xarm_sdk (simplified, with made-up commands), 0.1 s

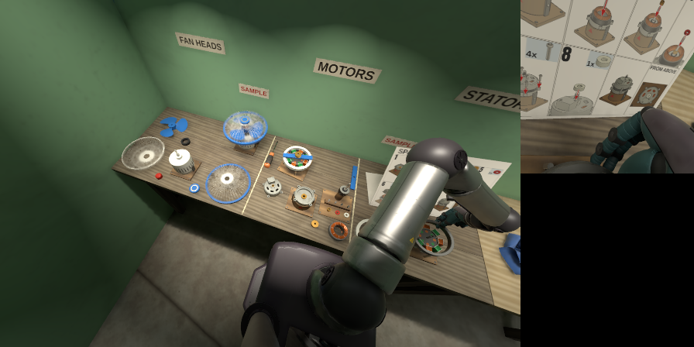R 464 -432 111, -20 11 -97, 85 -47 -23, 4, tips 14 34 125, 26 52 125, 7 54 126, -10 43 56, -22 42 51. Base. Camera 8 174 874, 49 18 -85, 33 -94 0
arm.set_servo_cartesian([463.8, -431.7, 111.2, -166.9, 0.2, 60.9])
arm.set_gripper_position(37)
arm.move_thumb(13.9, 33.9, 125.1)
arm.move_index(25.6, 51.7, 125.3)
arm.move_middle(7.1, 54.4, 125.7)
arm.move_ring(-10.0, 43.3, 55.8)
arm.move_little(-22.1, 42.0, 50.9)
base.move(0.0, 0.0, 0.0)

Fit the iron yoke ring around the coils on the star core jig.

arm.set_servo_cartesian([466.6, -432.8, 105.3, -166.3, 0.0, 61.0])
arm.set_gripper_position(3)
arm.move_thumb(20.0, 75.1, 104.0)
arm.move_index(18.8, 33.4, 116.2)
arm.move_middle(4.4, 35.7, 115.0)
arm.move_ring(-10.3, 42.6, 56.0)
arm.move_little(-21.5, 41.7, 50.9)
base.move(-0.1, -0.2, 0.0)
